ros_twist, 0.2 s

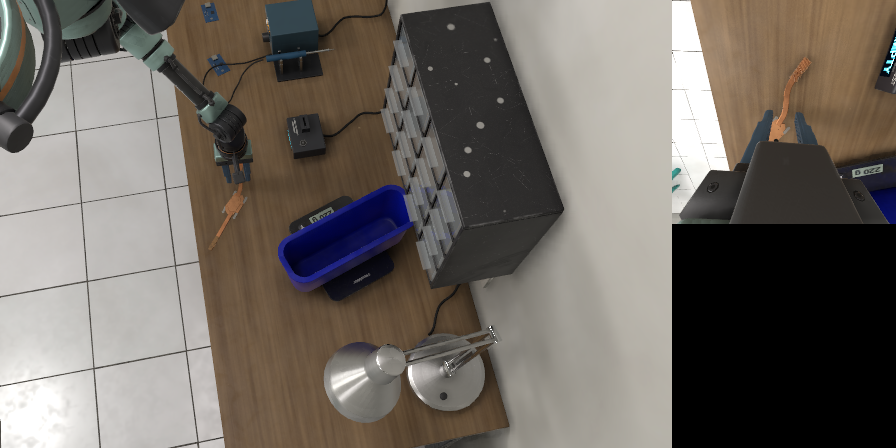R 142 170 842, 0 0 -100, 75 66 0, 32. Camera 695 -364 2342, -18 35 -92, 83 55 4

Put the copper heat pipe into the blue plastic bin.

twist: {linear: {x: 0.007, y: 0.006, z: -0.057}, angular: {x: 0.01, y: 0.00, z: -0.06}}
gripper: {position: 0.032}
